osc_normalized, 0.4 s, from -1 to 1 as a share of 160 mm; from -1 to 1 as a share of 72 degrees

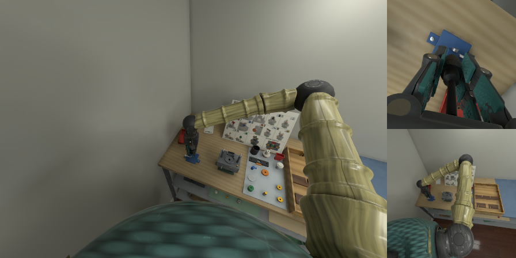R 600 39 987, 0 0 -100, 13 99 0, 25. Base. Head 3 46. Camera 131 4 1665, 69 3 -72, 5 -100 0

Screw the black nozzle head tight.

[0.000, 0.000, -0.002, 0.000, 0.000, -0.616, 1.00, 0.000, 0.000, 0.000, 0.000, 0.000]
